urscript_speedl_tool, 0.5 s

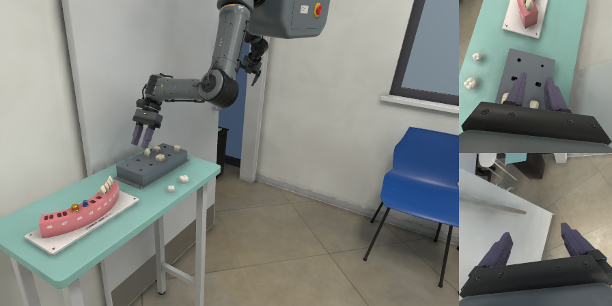R 99 364 1715, -26 84 48, 93 35 -10, 94. L -305 494 1106, -24 85 -47, -90 0 44, 36. Base. Camera 618, 2 42 91, 100 -6 0

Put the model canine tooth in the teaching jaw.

speedl(in_tool([0.000, 0.000, 0.000, 0.00, 0.00, 0.00]), a=5) # right
rq_move(0) # right
speedl(in_tool([-0.123, 0.023, 0.034, -0.05, 0.02, 0.09]), a=5) # left
rq_move(156) # left
set_base([0.000, 0.000, 0.000])
